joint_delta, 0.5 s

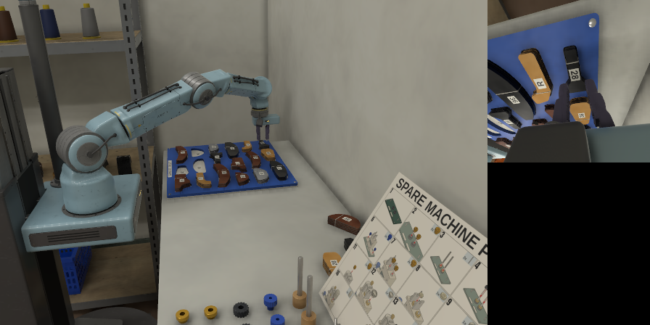R joints -29 70 21 38 -47 88 -75, 645 412 836, 0 0 -100, 100 3 0, 23. Torso joints 469. Base. Camera 350 -1164 1367, 13 92 -37, 99 -15 -3

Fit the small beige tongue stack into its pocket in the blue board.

R608390516745538354551535 B500500500
